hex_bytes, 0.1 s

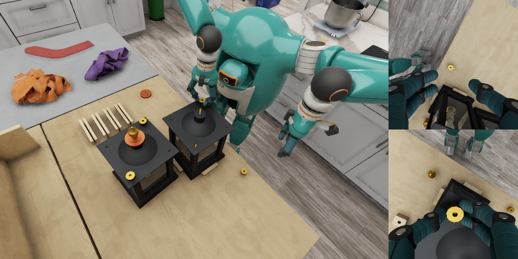R 64 546 544, 0 100 0, 95 -1 -32, 16, tips 0 -17 145, 12 17 147, -12 16 147. L 299 502 328, 0 100 0, -44 0 -90, 45, tips 0 31 145, 12 -30 147, -12 -31 147. Base. Camera 770, 5 80 59, 100 -7 0

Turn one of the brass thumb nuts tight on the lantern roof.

7FD8097FB7F58016B1D808007EB80280080D80480080D802800800800800800800A44800800800800800800800800800800800800
